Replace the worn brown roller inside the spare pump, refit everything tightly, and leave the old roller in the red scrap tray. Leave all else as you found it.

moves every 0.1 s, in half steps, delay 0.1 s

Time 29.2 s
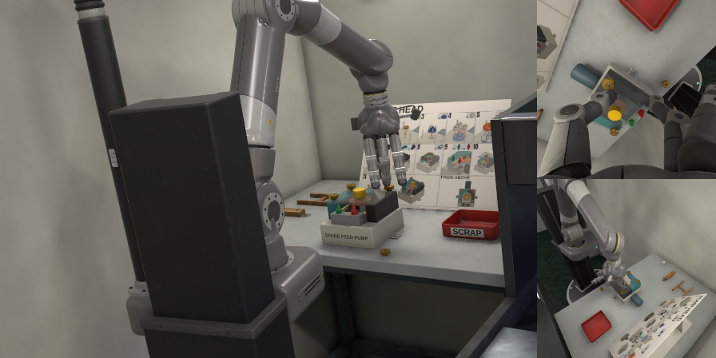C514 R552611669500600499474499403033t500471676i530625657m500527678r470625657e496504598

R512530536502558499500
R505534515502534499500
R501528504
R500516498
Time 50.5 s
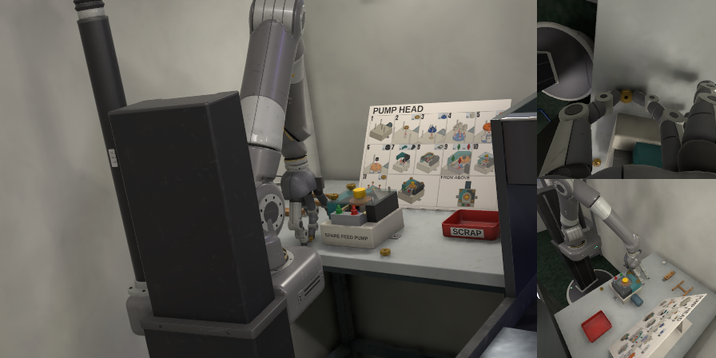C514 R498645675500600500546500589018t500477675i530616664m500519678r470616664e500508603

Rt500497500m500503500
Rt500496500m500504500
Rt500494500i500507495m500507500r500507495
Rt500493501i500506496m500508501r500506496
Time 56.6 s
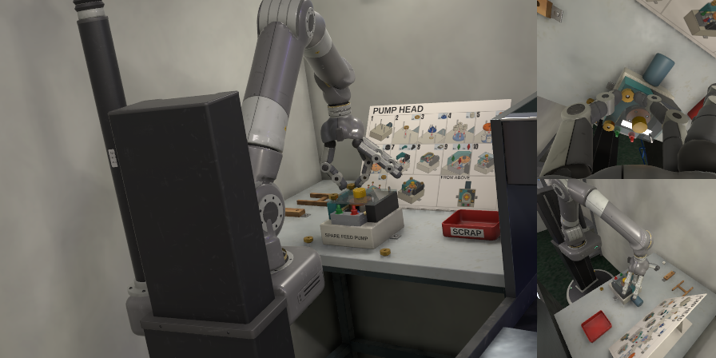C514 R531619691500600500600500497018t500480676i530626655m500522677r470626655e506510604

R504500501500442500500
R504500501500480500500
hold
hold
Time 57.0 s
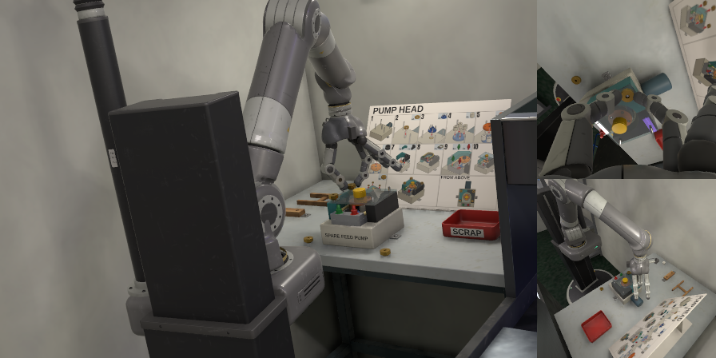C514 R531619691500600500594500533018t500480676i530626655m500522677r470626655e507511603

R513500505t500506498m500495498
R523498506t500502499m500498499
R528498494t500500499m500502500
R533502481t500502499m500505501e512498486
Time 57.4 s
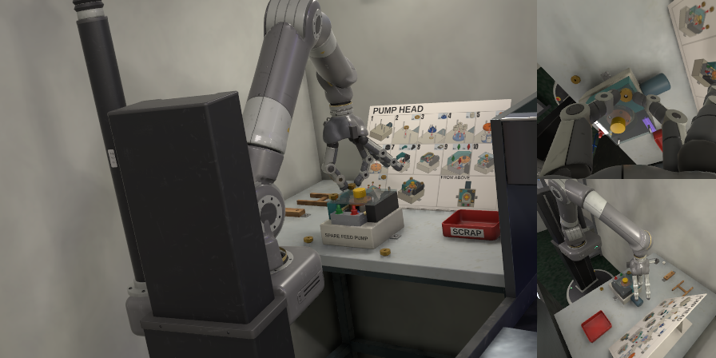C514 R532618691499600500594501534021t500475677i530626655m500519675r470626655e508511603

R542502481t500503498m500506501e515500487
R545502492t500503499m500505501e517506498
R540502514t500504498m500501500
R530502528m500499500
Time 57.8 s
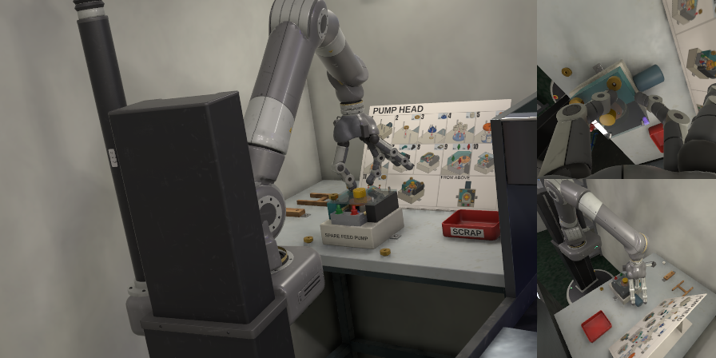C514 R541619688499600500594500533029t500473677i530626655m500525677r470626655e512512602

R513500538
R501500539t500497500i500499501m500500501r500499501
R486500534t500496500m500501501
R473500526m500502501
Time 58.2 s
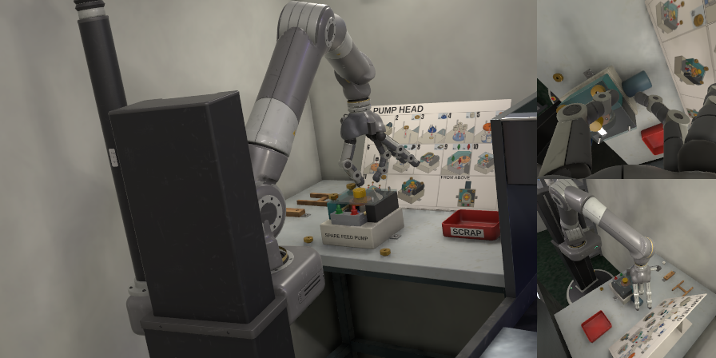C514 R543619696499600500594500533027t500474676i530626655m500524677r470626655e514517608

R462500512i500499501r500499501
R462500497t500497501
R468500480t500495501
R479500468
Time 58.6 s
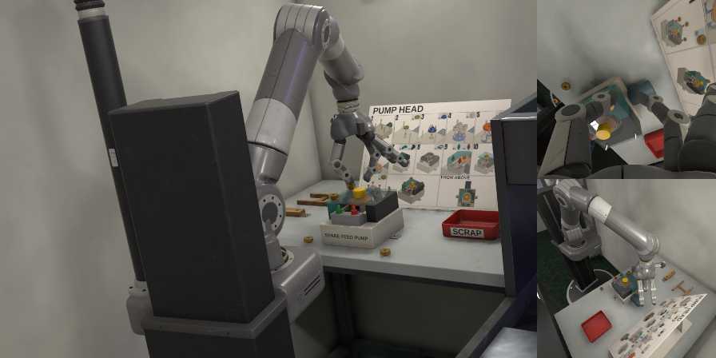C514 R535619698500600501594500533028t500474675i530625656m500526677r470625656e510515608

R495500462t500494501
R509500461t500496501
R521502464
R529500472t500501500
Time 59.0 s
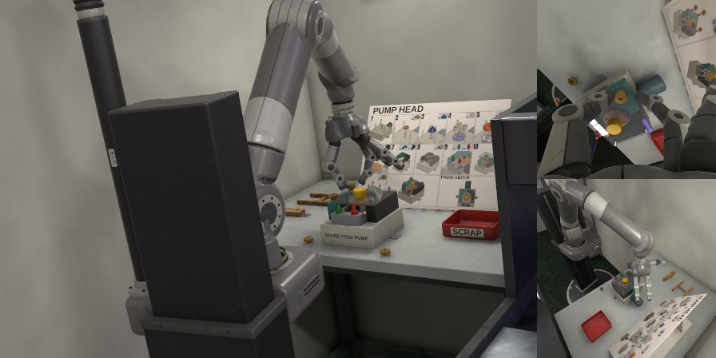C514 R534618691500600501594500533036t500466676i530625657m500526677r470625657e509511602

R536500486t500503500
R538500503t500504500
R534502521t500506499
R525502535e521526524
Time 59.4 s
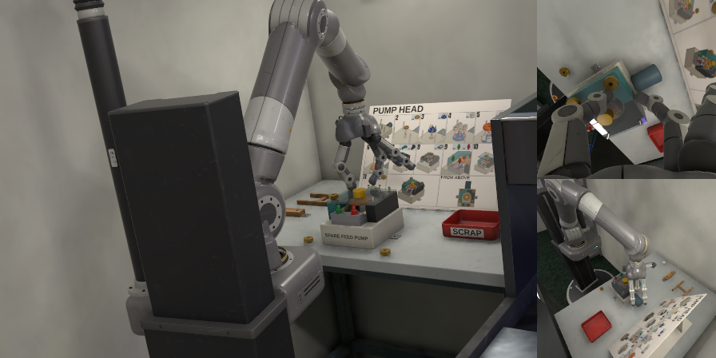C514 R542618689499600500594500533036t500466677i530625657m500526677r470625657e512513603

R504500542t500505499e514524526
R486500548t500504499e504518528
R471500534500502498500e495508521
R465500518
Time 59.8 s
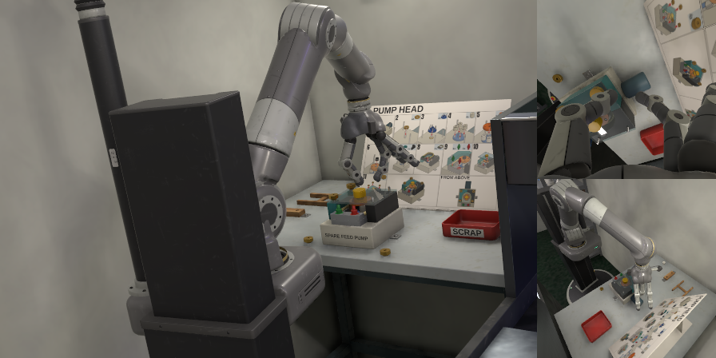C514 R542618697500600500594500534029t500473675i530625657m500526677r470625657e514517609

R463500501t500498500
R462500485t500496501
R475500474
R488500462t500494502
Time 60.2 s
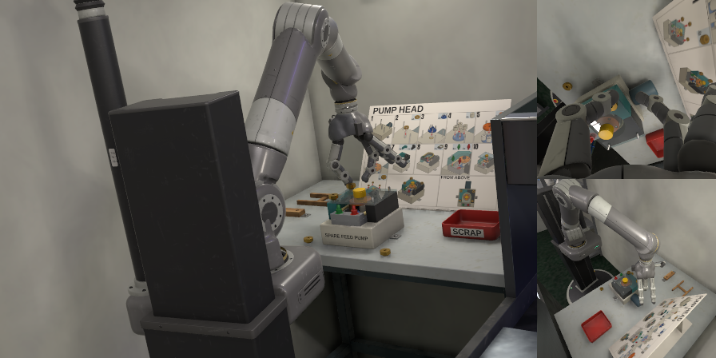C514 R534618697500600501594500533028t500475675i530625657m500526677r470625657e510514607

R506502458
R517500463t500497501
R527500472
R536500480t500502499
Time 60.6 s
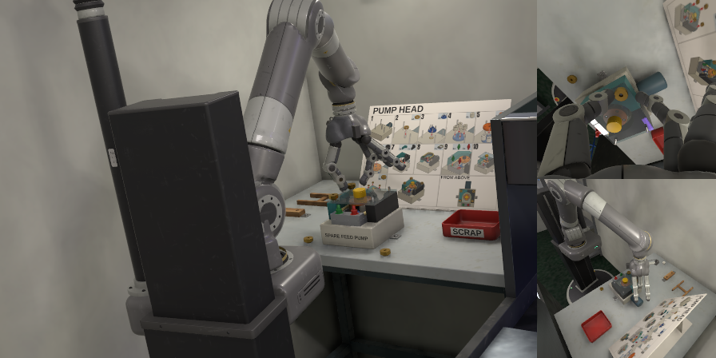C514 R535618690500600501594500533036t500467677i530625657m500526677r470625657e509511602

R540500497t500504499
R538500515t500504499
R527500531t500505499
R513500542t500506499
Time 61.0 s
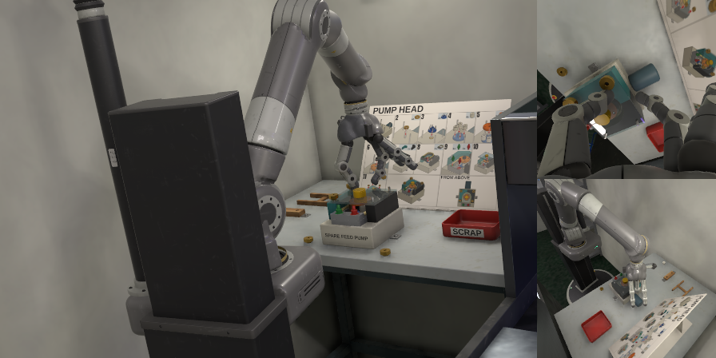C514 R543618690500600500594500533035t500468677i530625657m500526677r470625657e513514604

R491500545
R477500538t500502499
R466500523
R458502511
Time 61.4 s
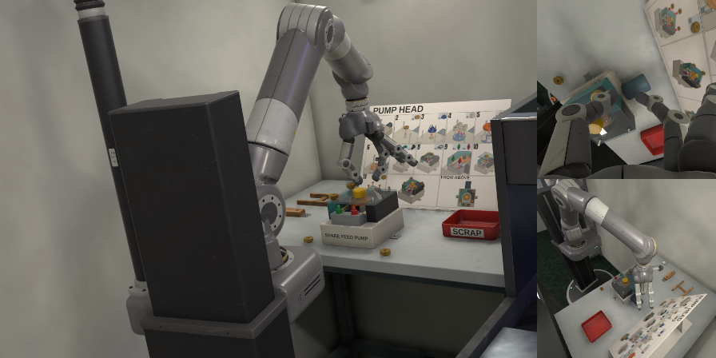C514 R541618698500600500594500533028t500474675i530625657m500526677r470625657e512517609

R463500493t500497501
R469500476t500495502
R484500465t500494502
R499502461t500494502
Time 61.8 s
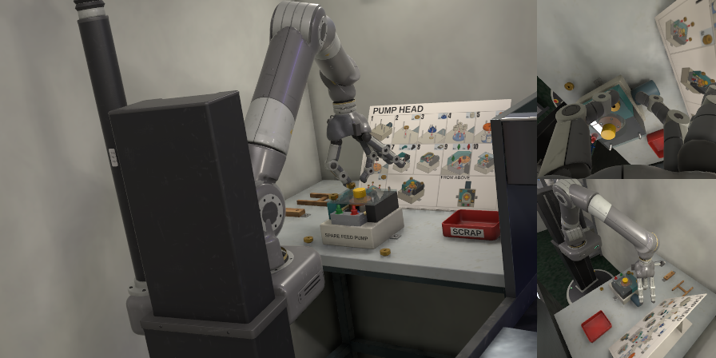C514 R533618696500600501594500533028t500474675i530625657m500526677r470625657e509513606

R507502473t500496501
hold
hold
Rt500502499
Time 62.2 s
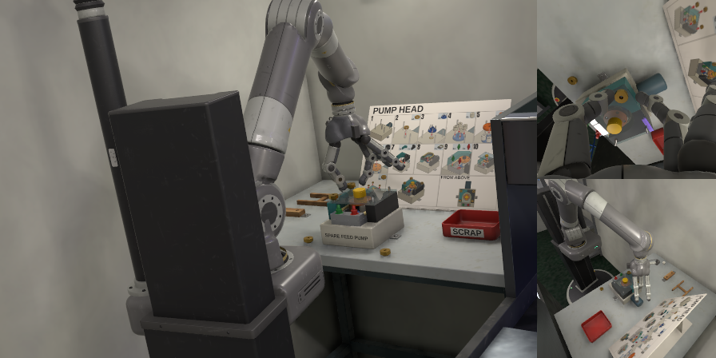C514 R533619692500600500594500533035t500467677i530625657m500526677r470625657e508511604

R505500497
R512500486t500504499
R521498474e509496481
R532498479t500505499
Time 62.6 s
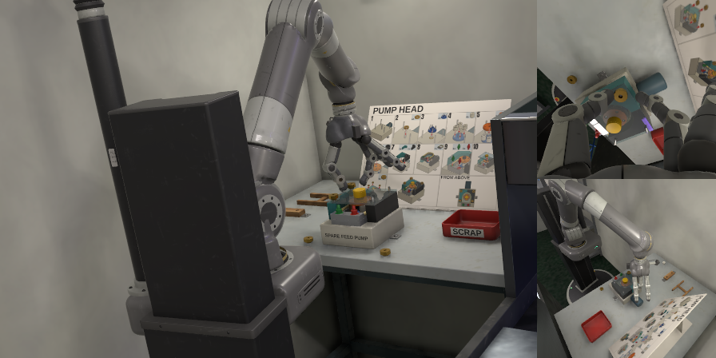C514 R535619690500600500594500533035t500467676i530625657m500526677r470625657e509511602

R541500493t500506499
R538502513t500506499
R530500528t500506499
R513500540t500505499
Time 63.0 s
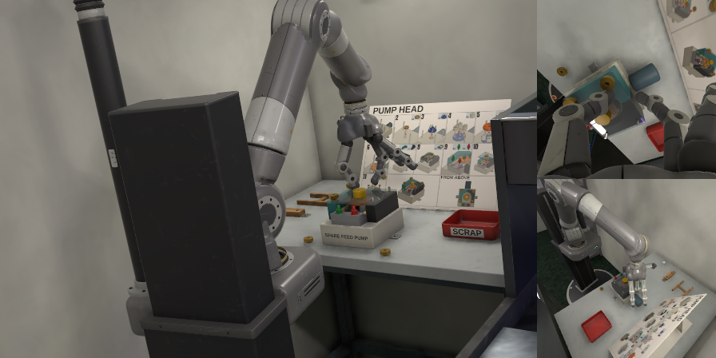C514 R543619689500600500594500533032t500470676i530625657m500526677r470625657e513514604

R496500544t500503499
R479500536
R469500526t500499500
R463500510t500498501
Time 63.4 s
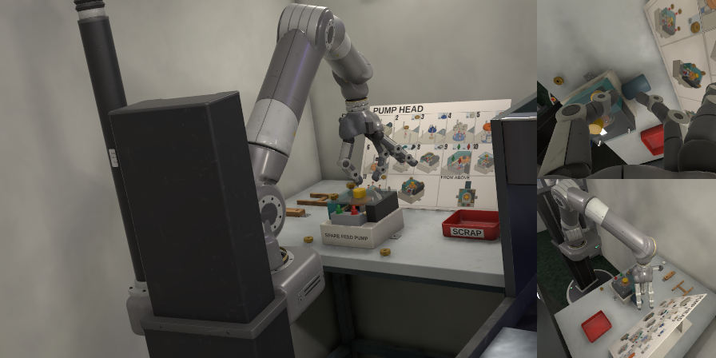C514 R541618698500600500594500533027t500475675i530625657m500526677r470625657e513517609

R463500493t500496501
R469500476
R482500465t500494501
R500502457t500494502
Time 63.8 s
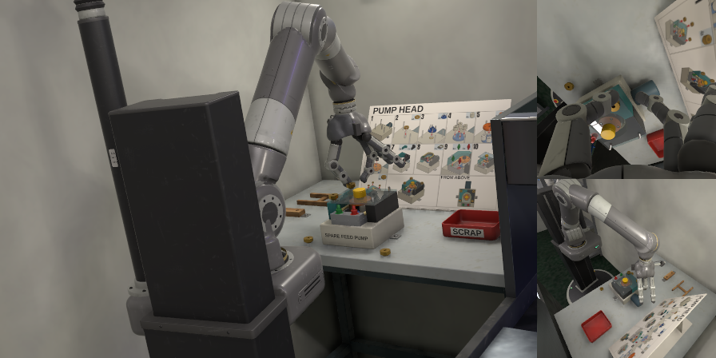C514 R533618696500600501594500533029t500474675i530625657m500526677r470625657e509513606

R514500458t500496501
R526500467
R534500477t500501500
R541500493t500503499
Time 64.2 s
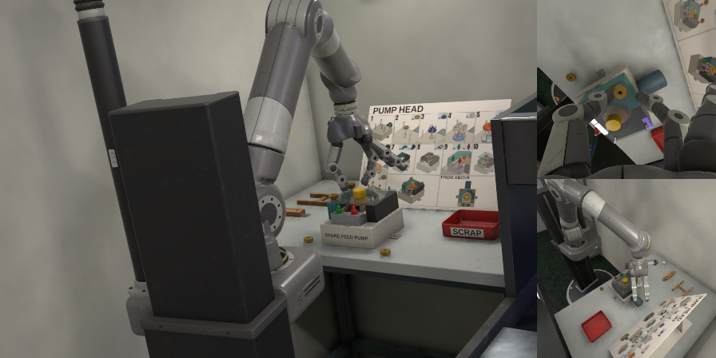C514 R536619689500600500594500533036t500466677i530625657m500526677r470625657e509511601

R538500511t500504499
R528500527t500505499
R517500541t500506499
R495500546t500505499
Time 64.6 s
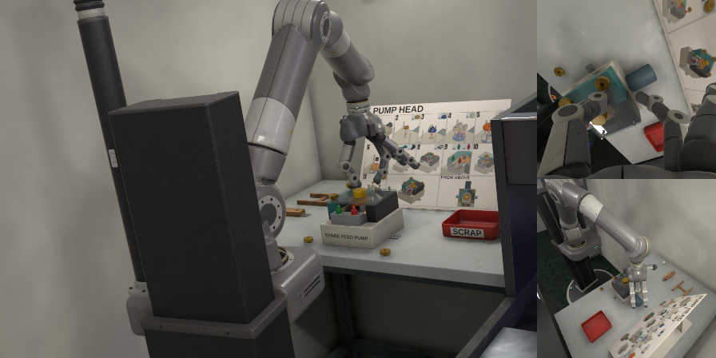C514 R544618691500600500594500533033t500470676i530625657m500526677r470625657e513515606

R478500540e505516524
R467500527
R458502511t500498501
R461500493t500497501
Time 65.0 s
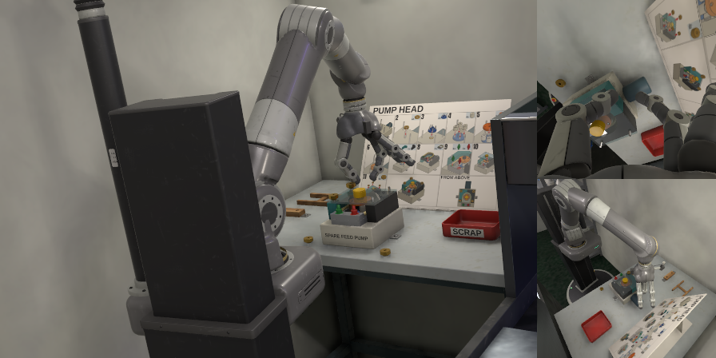C514 R539619699500600500594500533027t500475675i530625657m500526677r470625657e512516609

R469500476t500495501
R484500465t500494501
R495500460t500494501
R497498468t500496501
